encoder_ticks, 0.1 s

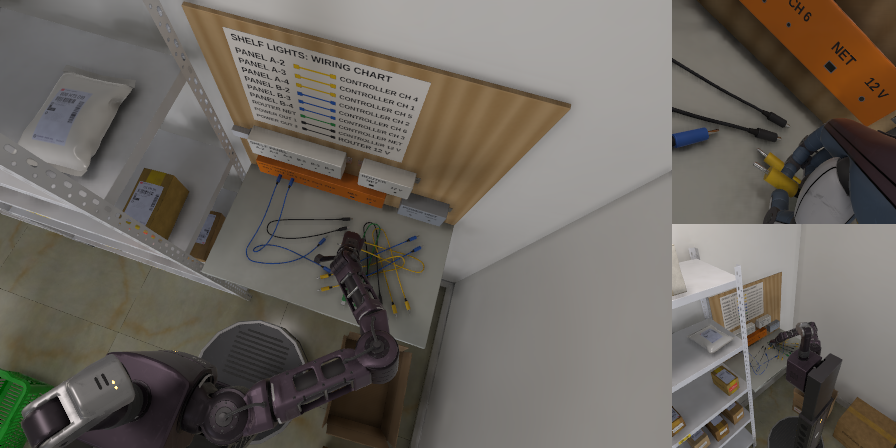R joints 87 57 -116 96 46 -37 65, 552 -261 881, 2 1 -100, 100 4 2, 2, tips 14 29 90, 16 48 92, 5 38 54, -9 35 48, -18 35 44. Torso joints 694. Base. Camera 250 -314 1977, 31 10 -94, 31 -95 1
3038,2695,730,3141,2571,1627,2793,2,14,29,90,16,48,92,5,38,54,-9,35,48,-18,35,44,694,0,0,2048

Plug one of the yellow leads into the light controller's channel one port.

3048,2728,771,3188,2562,1605,2851,0,15,32,88,16,44,90,5,38,54,-9,35,48,-18,35,44,694,0,0,2048
